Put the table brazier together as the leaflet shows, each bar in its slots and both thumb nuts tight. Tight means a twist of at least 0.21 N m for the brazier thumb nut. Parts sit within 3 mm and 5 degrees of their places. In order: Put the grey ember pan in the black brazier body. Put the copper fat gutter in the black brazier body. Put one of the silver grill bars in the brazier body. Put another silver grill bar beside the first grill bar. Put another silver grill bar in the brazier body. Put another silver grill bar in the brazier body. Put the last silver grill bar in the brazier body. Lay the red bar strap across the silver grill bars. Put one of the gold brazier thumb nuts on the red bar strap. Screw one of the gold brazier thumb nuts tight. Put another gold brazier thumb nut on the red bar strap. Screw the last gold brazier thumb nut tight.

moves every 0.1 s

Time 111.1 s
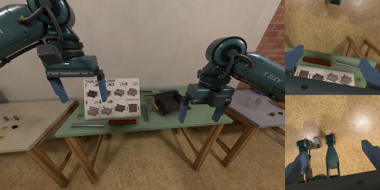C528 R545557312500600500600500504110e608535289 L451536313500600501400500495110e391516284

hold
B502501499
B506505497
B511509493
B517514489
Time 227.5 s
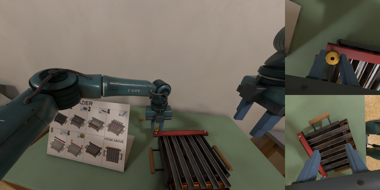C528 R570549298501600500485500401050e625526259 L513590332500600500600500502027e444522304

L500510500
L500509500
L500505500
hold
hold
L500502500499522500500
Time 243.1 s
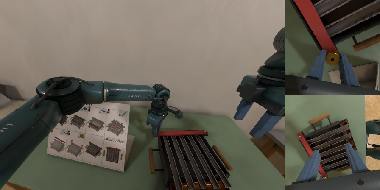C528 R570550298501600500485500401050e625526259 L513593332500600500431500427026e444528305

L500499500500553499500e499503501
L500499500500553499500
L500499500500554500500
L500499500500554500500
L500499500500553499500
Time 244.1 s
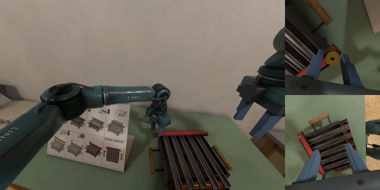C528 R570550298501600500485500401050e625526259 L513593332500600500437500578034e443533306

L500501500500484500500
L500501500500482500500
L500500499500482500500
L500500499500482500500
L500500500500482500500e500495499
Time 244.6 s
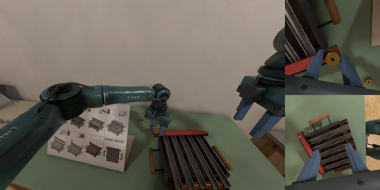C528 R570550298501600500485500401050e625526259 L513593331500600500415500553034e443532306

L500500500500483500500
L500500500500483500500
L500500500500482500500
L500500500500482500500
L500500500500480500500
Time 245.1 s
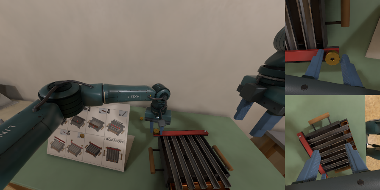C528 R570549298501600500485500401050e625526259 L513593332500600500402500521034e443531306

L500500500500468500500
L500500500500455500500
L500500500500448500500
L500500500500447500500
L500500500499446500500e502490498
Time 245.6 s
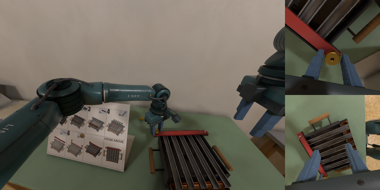C528 R570549298501600500485500401050e625526259 L513593332501600500421501439034e443529305

L500500500500446500500
L500499500500447500500
L500500500500447500500
L500500500500446500500
L501500500500446500500
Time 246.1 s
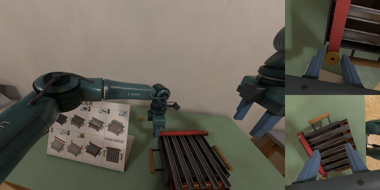C528 R570549298501600500485500401050e625526259 L513593332501600500509500400034e444525304

L500500500499447501500
L500500500499447500500
L500500500500446500500
L499500500500446501500e504488496
L500500500500447501500
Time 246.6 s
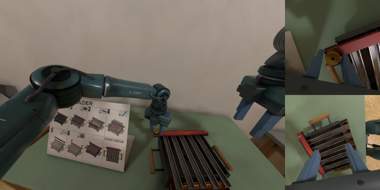C528 R570549298501600500485500401050e625526259 L513593332500600500589500454034e446520303

L500499500500447500500
L500500500500447500500
L500500500500446501500
L501500500500446501500
L500500500500447500500
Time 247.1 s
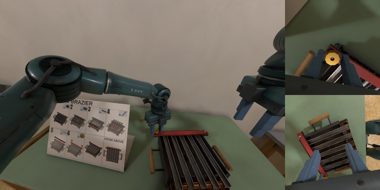C528 R570550298501600500485500401050e625526259 L513593332500600500587500550034e449515301

L500500500500447500500
L500500500500447500500
L500500500500446500500e510487493
L499500500500446501500
L500500499500447501500
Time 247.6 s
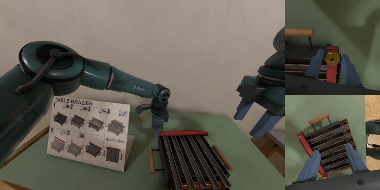C528 R570550298501600500485500401050e625526259 L513593332500600500505500600034e453509298

L500500500500451500500
L500500500500468500500
hold
hold
hold
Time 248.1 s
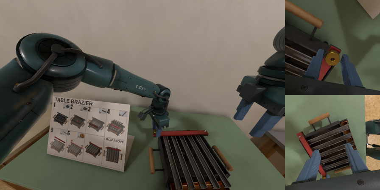C528 R570550298501600500485500401050e625526259 L513593332500600501468500595034e456506296

L500500500499522500483
L500500500499544500500
L500500500500552499500
L500500500500553499500
L500500500500553499500
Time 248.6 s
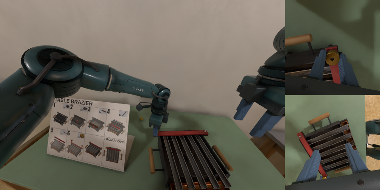C528 R570550298501600500485500401050e625526259 L513593332500600500546500589025e452511299

L500500500500553499491
L500500500500553499500
L500500500500553499500
L500500500500552499500
L500500499500552499500
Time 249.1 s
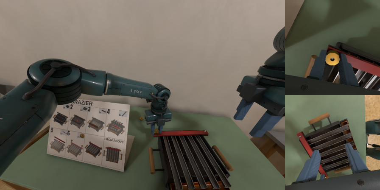C528 R570550298501600500485500401050e625526259 L513593332500600500599500510025e448517302

L500500499500553499500
L500500499500553499500
L500500500500553499500
L500500500500553499500e497506502
L500500500500553499500
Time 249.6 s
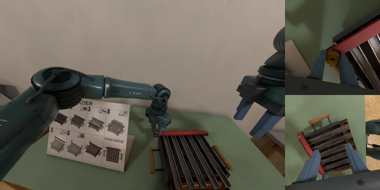C528 R570549298501600500485500401050e625526259 L513593332500600501563500423025e446521303

L500500500500552499500
L500500500499552499500
L500500500499553499500
L500500500500553499500
L500500500500553500500
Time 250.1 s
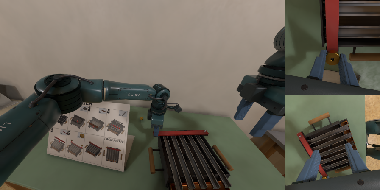C528 R570549298501600500485500401050e625526259 L513593332500600500470500404025e444526305

L500500500500553500500
L500499500500553500500
L500499500500553500500
L500499500500552499500e499503501
L500499500500553499500
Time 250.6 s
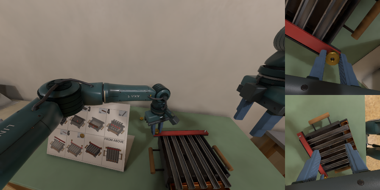C528 R570549298501600500485500401050e625526259 L513593332500600500404500472025e443529305

L500499500500553500500
L500499500500553499500
L500499500500553499500
L500499500500552500500
L500499500500545500515
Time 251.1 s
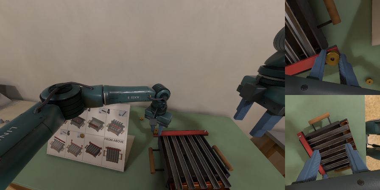C528 R570549298501600500485500401050e625526259 L513593332500600500423500563026e443532306

L500499500500508500510
L500500500500468500500
L500501500500448500500e501492499
L500501499500445500500
L500500499500445500500
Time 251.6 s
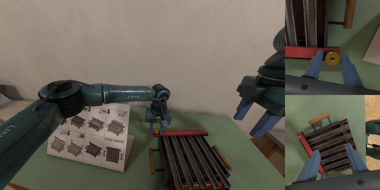C528 R570550298501600500485500401050e625526259 L513594332500600500400500503035e443531306

L500500500499445500500
L500500500499444500500
L500500500500444500500
L500500500500445501500
L500500500500445501500
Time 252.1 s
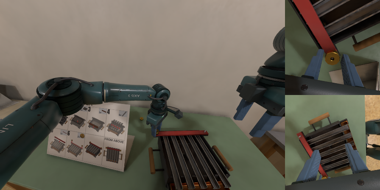C528 R570550298501600500485500401050e625526259 L513594332500600500446500416035e444528305

L500500500500444500500e502490498
L500500500500445500500
L500499500500445500500
L501500500500445500500
L500500500500444501500
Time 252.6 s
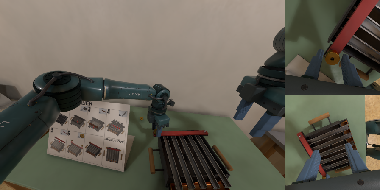C528 R570550298501600500485500401050e625526259 L513594332501600500545500411035e445524304

L500500500500445500500
L500500500500445500500e503488496
L499500500500444500500
L500500500500444501500
L500500500500445501500
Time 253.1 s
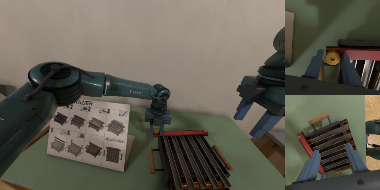C528 R570550298501600500485500401050e625526259 L513594332500600500600500494035e447519302

L500500500500445500500
L500500500500445500500
L500500500500445500500
L500499500500445500500
L500500500499444500500
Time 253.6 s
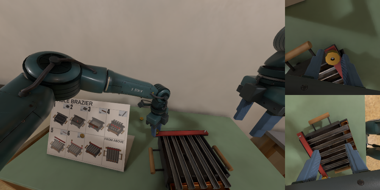C528 R570550298501600500485500401050e625526259 L513593332501600500557499582035e450513300

L500500500499445500500
L500500500500445501500e511487492
L500500499500448501500
L500500500500467500500
hold
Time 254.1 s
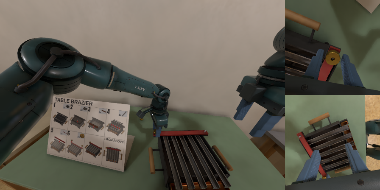C528 R570550298501600500485500401050e625526259 L513594332501600500479500598035e454508297

hold
hold
L500500500500523500482
L500500500500546500500
L500500500500554500500
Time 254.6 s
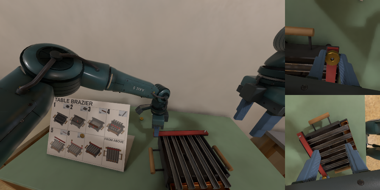C528 R570550298501600500485500401050e625526259 L513594332501600500522500597027e453510298

L500500500500555500500
L500500500500555500500
L500500499500555499500
L500500499500555499500
L500500499500555500500
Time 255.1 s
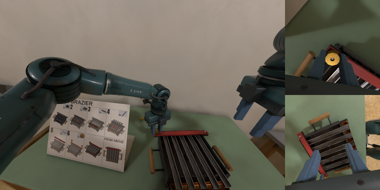C528 R570550298501600500485500401050e625526259 L513594332500600500595499531026e448516301

L500500499500555500500
L500500499500554500500
L500500499500554500500
L500500499499555499500
L500500499499555499500e497506502
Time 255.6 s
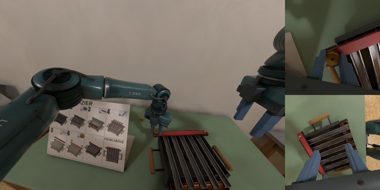C528 R570550298501600500485500401050e625526259 L513594332501600500576500435026e446522303

L500500499500555500500
L500499500500555500500
L500499500500555500500
L500499500500555499500
L500499500500555499500
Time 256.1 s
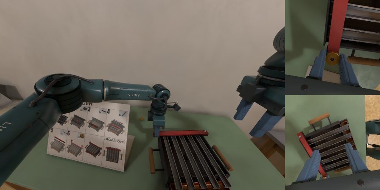C528 R570550298501600500485500401050e625526259 L513594332501600500484500401026e444526305

L500499500500555500500
L500499500500555500500
L500499500500555500500
L500499500500555500500
L500499500500555499500
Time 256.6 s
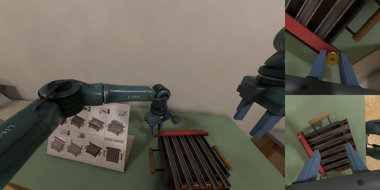C528 R570550298501600500485500401050e625526259 L513594332500600500407500463026e443530305

L500499500500555499500
L500499500500555500500
L500499500500555500500e500501500
L500499500500555500500
L500499500500552500500
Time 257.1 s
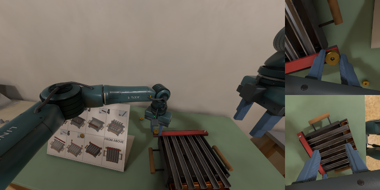C528 R570550298501600500485500401050e625526259 L513594332500600500419500558028e443532306

L500500500500534499500
hold
L500500499500502500500
hold
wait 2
L500500499500478500515
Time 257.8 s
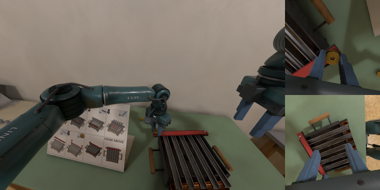C528 R570550298501600500485500401050e625526259 L513594332501600500432500574026e443533306

L500500499500455500509
L500500500499446501500
L500500501499447501500
L500500500500447500500e501492499
L500500500500446500500
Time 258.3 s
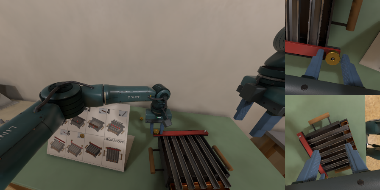C528 R570550298501600500485500401050e625526259 L513594331501600500400500491035e443531306

L499499500500446500500
L500500500500446500500
L500500500500446501500
L500500500500450501500
L500500500500469500500
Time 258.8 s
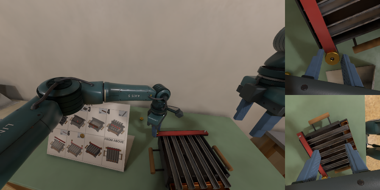C528 R570550298501600500485500401050e625526259 L513594332500600500453500412035e444528305

hold
hold
L500500500500500500500
hold
L500500500500504500482
L500500500500522500500
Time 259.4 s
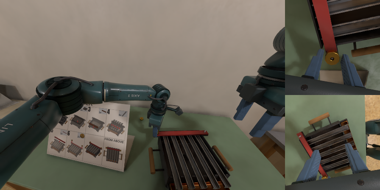C528 R570550298501600500485500401050e625526259 L513594332500600500460500409035e444528305

L500500500500541500500
L500500500500550500500
L500500500500552500500
L500500500500552500500e498503500
L500500500500491500500
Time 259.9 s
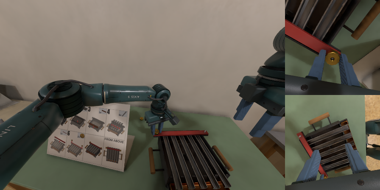C528 R570550298501600500485500401050e625526259 L513594332500600501404501471028e443530305

hold
hold
hold
hold
L500500500500504500500
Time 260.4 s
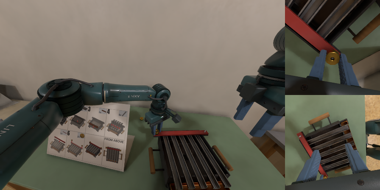C528 R570549298501600500485500401050e625526259 L513593332500600500415500447025e444529305

L500500500500506500500
L500500500500505500500
hold
hold
L500500500500506500500
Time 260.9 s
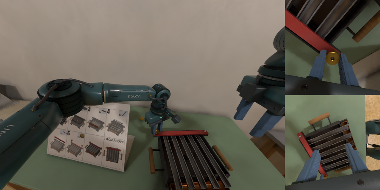C528 R570549298501600500485500401050e625526259 L513593332500600501413500451026e443529305

L500500500500509500500
L500500500500507500500
hold
hold
L500500500500501500515
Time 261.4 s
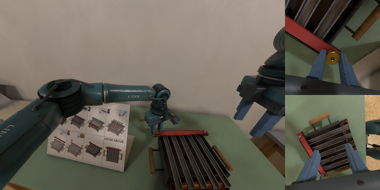C528 R570549298501600500485500401050e625526259 L513593332500600501409500458027e443530305

L500500500500501500509
hold
hold
L500500500500498500500
L500500500500489500500
L500500500500479500500
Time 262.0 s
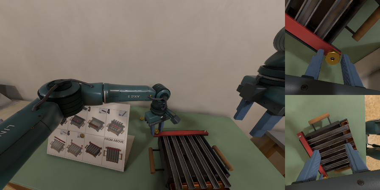C528 R570549298501600500485500401050e625526259 L513593332500600501412500452035e443530305

L500500500500474500500
L500500500500475500500
L500500500500485500500
L500500500500495500500
hold
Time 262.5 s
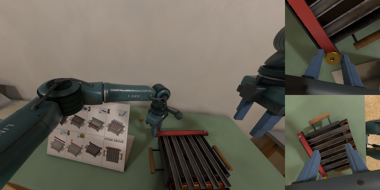C528 R570549298501600500485500401050e625526259 L513594332500600500433500426035e444529305

L500500500500500500465
hold
hold
hold
L500500500500501500500
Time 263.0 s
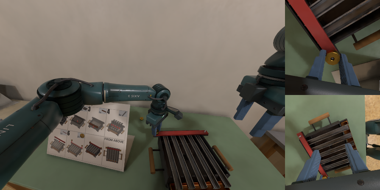C528 R570549298501600500485500401050e625526259 L513594332500600500433500426027e444529305

L500500500500504500500
L500500500500508500500
L500500500500509500500
L500500500500508500500
L500500500500505500500
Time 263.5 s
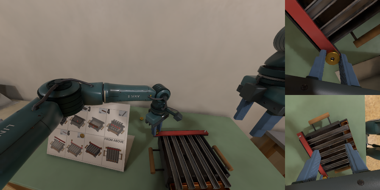C528 R570549298501600500485500401050e625526259 L513594332500600500425500434026e444529305

hold
hold
L500500500500519500500
L500500500500536500500
L500500500500527500500
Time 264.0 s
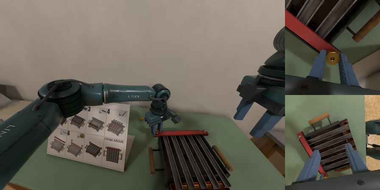C528 R570549298501600500485500401050e625526259 L513593332500600501410500457027e443530305

L500500500500511500500
hold
hold
L500500500500508500500
L500500500500513500500
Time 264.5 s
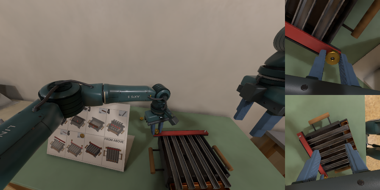C528 R570549298501600500485500401050e625526259 L513593332500600501405500469027e443531306

L500500500500510500500
hold
hold
L500500500500501500514
L500500500500501500508
